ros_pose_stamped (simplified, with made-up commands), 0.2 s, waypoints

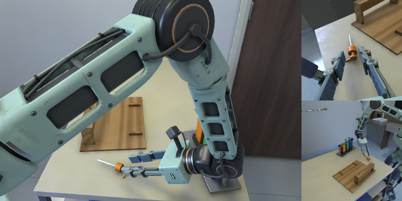R 402 100 48, -32 81 -49, 92 39 4, 35. Base. Camera 84 -286 623, 58 58 -57, 72 -70 2
pose: {position: {x: 0.4021, y: 0.1004, z: 0.0483}, orientation: {x: -0.467, y: -0.727, z: -0.292, w: 0.410}}
gripper: {position: 0.0351}
base: {forward: 0.0000, left: 0.0000, turn_left: 0.000}

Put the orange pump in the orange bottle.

pose: {position: {x: 0.3918, y: 0.1249, z: 0.0324}, orientation: {x: -0.465, y: -0.733, z: -0.289, w: 0.404}}
base: {forward: -0.0002, left: 0.0000, turn_left: 0.000}
